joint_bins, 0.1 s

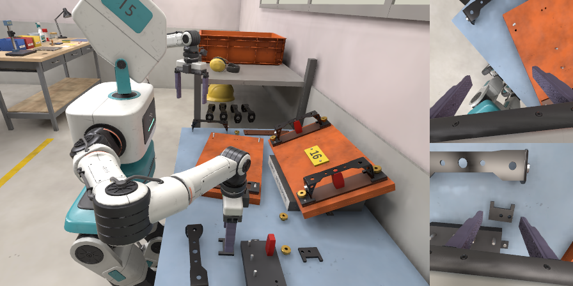R joints 113 61 -114 115 -81 82 -127, 409 -287 901, 0 0 -100, 4 100 0, 77. L joints 11 119 24 122 134 -101 100, 270 330 1109, 0 0 -100, 87 -50 0, 128. Torso joints 314. Base. Camera 328 -824 1497, 5 88 -47, 100 -3 4

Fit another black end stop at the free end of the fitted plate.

127 127 121 128 125 121 128 153 128 128 128 128 128 128 128 255 128 128 128 128
